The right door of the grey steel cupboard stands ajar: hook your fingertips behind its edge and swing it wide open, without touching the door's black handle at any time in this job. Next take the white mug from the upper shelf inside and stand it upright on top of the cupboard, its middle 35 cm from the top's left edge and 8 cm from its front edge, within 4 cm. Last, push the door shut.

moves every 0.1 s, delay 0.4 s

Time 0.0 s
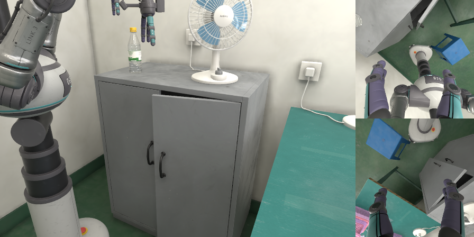C523 R480516418500600500471500596083t500450596i508549597m492549597e433488392 L445498482500600500529500404083t500550596i508451597m492451597e398484477

hold
R499504505500501498500t500504500i500496500m500496500
R497511514501502494500t500507500i500493500m500493500
R494519524502502490500t500510500i500493500m500493500
R491525533503503487500t500511502i500492502m500492502
R490530538503504484500t500499500i500500499m500500499
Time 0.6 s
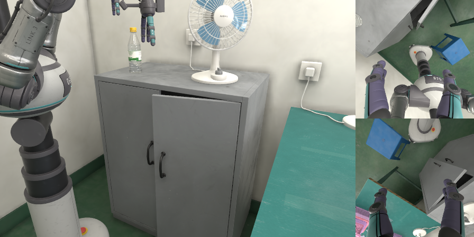C523 R480516418500600500471500596083t500450596i508549597m492549597e433488392 L446498482500600500529500404083t500550596i508451597m492451597e398484477

R490532541503505483500t500499499i500498499m500498499
R491533542503505483500t500499499i500499499m500499499e483500527
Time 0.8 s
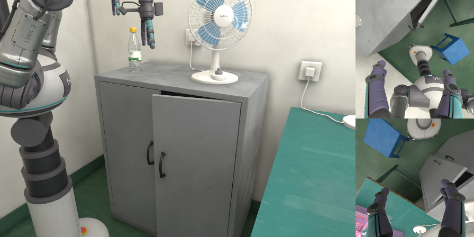C523 R479519422506600501472500596078t500455596i508544597m492544597e431487392 L446498482500600500529500404083t500550596i508451597m492451597e398484477

R491533542503504483500t500512501i500491501m500491501e488504527
R491533542503504483500t500530497i500477500m500477500e490508530
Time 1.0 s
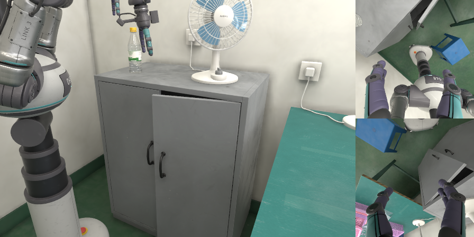C523 R477525430516599503475501597068t500461597i508540598m492540598e427485394 L446498482500600500529500404083t500550596i508451597m492451597e398484477

R490533542504504482500t500501500i500498500m500498500e489512535
R490534542504504483500t500491499i500506499m500506499e491517537
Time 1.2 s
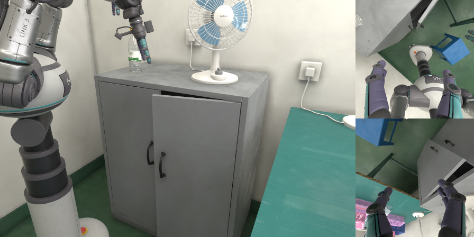C523 R475532439528596504479502598070t500459597i508540597m492540597e422484399 L445498482500600500529500404083t500550596i508451597m492451597e398484477

R490534541503505484500t500483499e507521530
R491533540502505484500e528527522
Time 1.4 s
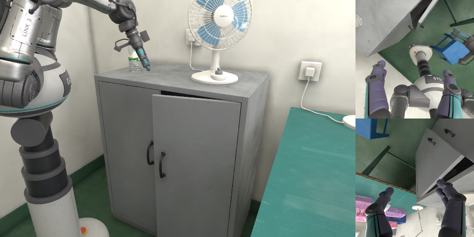C523 R474539448540591504482503598061t500464597i508536597m492536597e420485405 L446498482500600500529500404083t500550596i508451597m492451597e398484477

R491532541503504483500t500497499e544538519
R493528538505503484500e547549517
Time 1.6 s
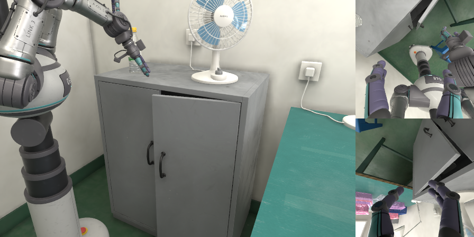C523 R472546457552585505486503599043t500474597i508528598m492528598e417487412 L446498482500600500529500404083t500550596i508451597m492451597e398484477

R496521531505503487500e539553514
R497517524503502489500e532559512
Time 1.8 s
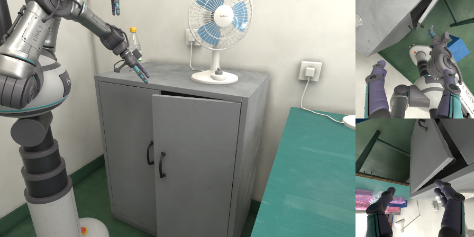C523 R470554465562579504489503599063t500462597i508537597m492537597e418492420 L445498482500600500529500404083t500550596i508451597m492451597e398484477

R499517521502502491500e525567510
R507518515502502493500e516562505
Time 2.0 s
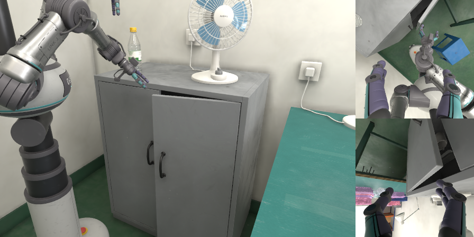C523 R468561474571571504492502600066t500461596i508538597m492538597e427500424 L446498482500600500529500404083t500550596i508451597m492451597e398484477

R516519509e508550502
R521519504500501497500e503533500
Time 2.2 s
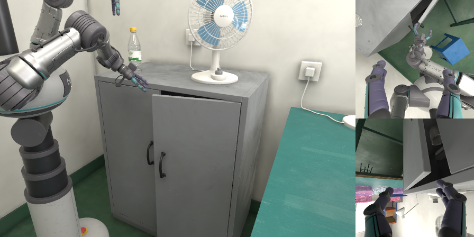C523 R467565480576564504494500600067t500461596i508538597m492538597e436511427 L446498482500600500529500404083t500550596i508451597m492451597e398484477

R523518501e500519499
R521515501e499514501
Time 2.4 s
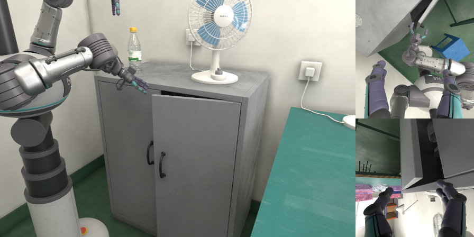C523 R467568484580560504496498600067t500460596i508538597m492538597e441525429 L446498482500600500529500404083t500550596i508451597m492451597e398484477

R518512501500499500500e500514499
R511508501e500511498
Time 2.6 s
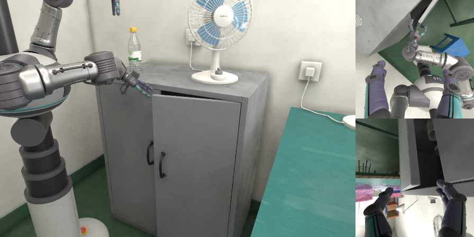C523 R471573486581558503497498600067t500460596i508538597m492538597e443536430 L446498482500600500529500404083t500550596i508451597m492451597e398484477

Re500505499
hold
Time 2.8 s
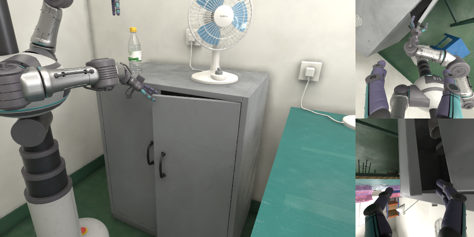C523 R476576486582557503498498600067t500460596i508538597m492538597e443541430 L446498482500600500529500404083t500550596i508451597m492451597e398484477

hold
hold
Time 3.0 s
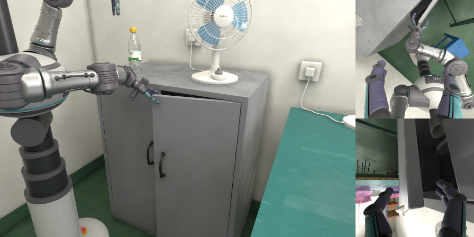C523 R480579486582557503497499600067t500460596i508538597m492538597e443543430 L445498482500600500529500404083t500550596i508451597m492451597e398484477

hold
R500499500
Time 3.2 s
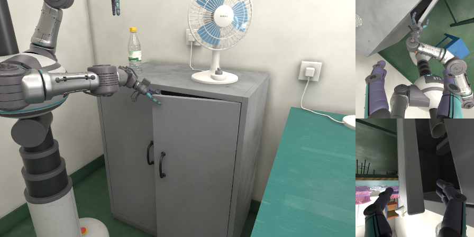C523 R480579486582557503497498600067t500460596i508538597m492538597e443545430 L446498482500600500529500404083t500550596i508451597m492451597e399485477

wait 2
R497499490499499500500
R494499479499497500500
R493499468499495500500
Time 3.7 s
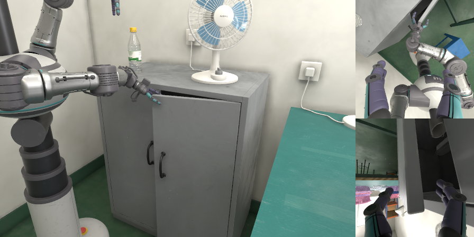C523 R480579486582557504497498600067t500460596i508538597m492538597e443545430 L446498482500600500529500404083t500550596i508451597m492451597e398484477

R492499461498494500500e527484464
R492499456497493500500e523480462
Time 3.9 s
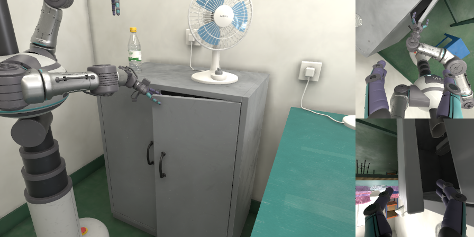C523 R480579486582557504497499600067t500460596i508538597m492538597e443545430 L446498482500600500529500404083t500550596i508451597m492451597e398484477

R493499453496492500500
R496500449496491501500
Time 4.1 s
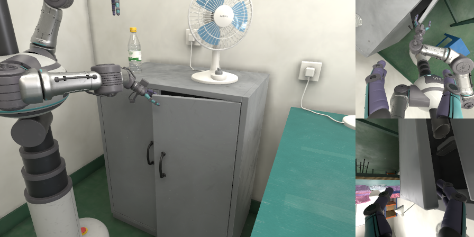C523 R479579480582557506494499600067t500460596i508538597m492538597e447544425 L446498482500600500529500404083t500550596i508451597m492451597e399484477

R500499447496489500500
R504499445495488500500e509489441
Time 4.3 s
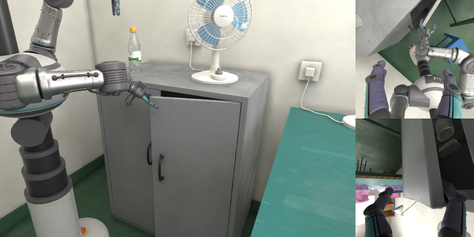C523 R477578472582557509489501599067t500460596i508539597m492539597e453541418 L446498482500600500529500404083t500550596i508451597m492451597e398484477

R507499445495488500500e503492435
R512499446496489500500e495492433
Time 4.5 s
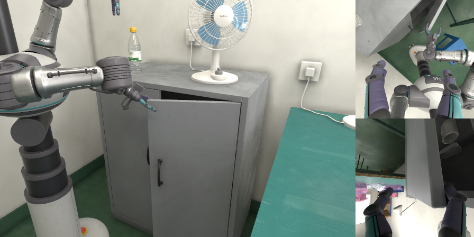C523 R476578461581557512483504598067t500460596i508539597m492539597e458536409 L446498482500600500529500404083t500550596i508451597m492451597e398484477

R516498447496489499500e486493433
R519498448495489499500e478496432
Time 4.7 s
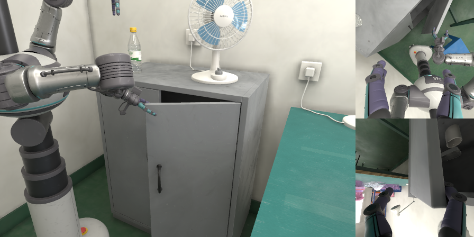C523 R476578450580558517474507596067t500460596i508539597m492539597e461533398 L446498482500600500529500404083t500550596i508451597m492451597e398484477

R523498450495489499500e471501436
R527499451496488499500e465506443
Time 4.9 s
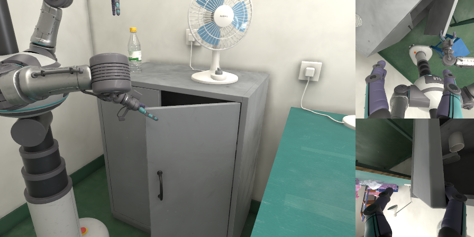C523 R478578438578558522466510594067t500460596i508539597m492539597e462531384 L446498482500600500529500404083t500550596i508451597m492451597e398484477

R530499453496488498500e464508452
R531499458496489498500
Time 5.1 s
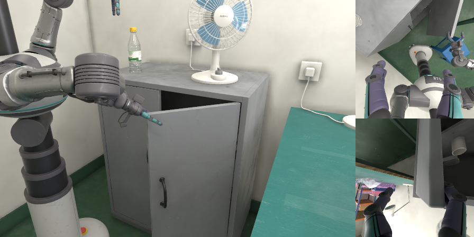C523 R482578427576559527458513590067t500460596i508539597m492539597e459530370 L446498482500600500529500404083t500550596i508451597m492451597e398484477

R532499462496489499500
R532499467496490499500
